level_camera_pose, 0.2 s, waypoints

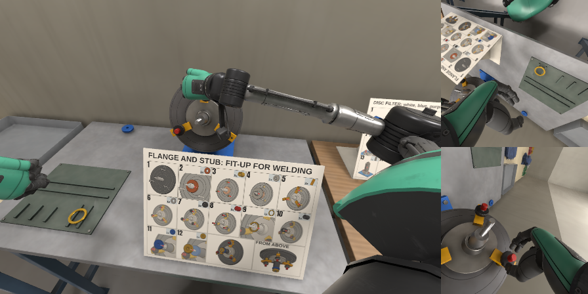R -55 256 547, 10 40 91, -99 -1 12, 30, tips 15 24 124, 24 69 125, 6 70 125, -10 40 62, -21 39 57. L -433 323 273, -46 47 75, -74 -67 -4, 30, tips 15 -24 124, 23 -69 125, 7 -69 125, -10 -40 66, -21 -39 60. Base. Head -29 40. Camera 566, 1 66 75, 100 -1 0
R486564387510540591401499512030t500500500i500500500m500500500r500500500l500500500 L392581318454547575426433496030t500500500i500500500m500500500r500500500l500500500 B500500500 E500500

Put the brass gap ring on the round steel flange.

R487562384510541591401498512030t500499500m500501500r500499503l501499501 Lr500500499
